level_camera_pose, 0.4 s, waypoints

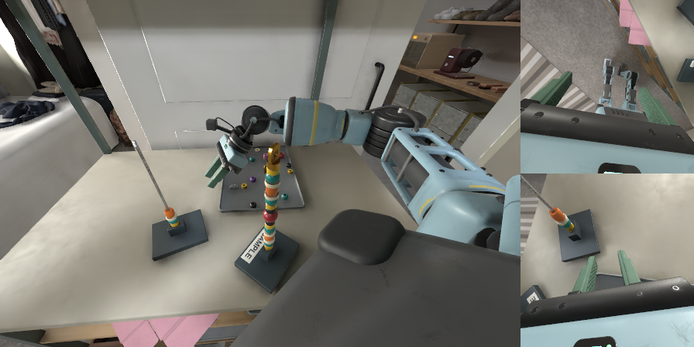R -141 358 400, -64 73 -24, -36 0 93, 35. L -266 174 -63, 0 100 0, 73 0 68, 110. Base. Head -43 40. Camera 461, 0 65 76, 100 0 0
R465589350436573476464500593035 L433544234500600500573500568110 B500500500 E500500

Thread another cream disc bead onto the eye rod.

R478593389433574489483500599035 E501500
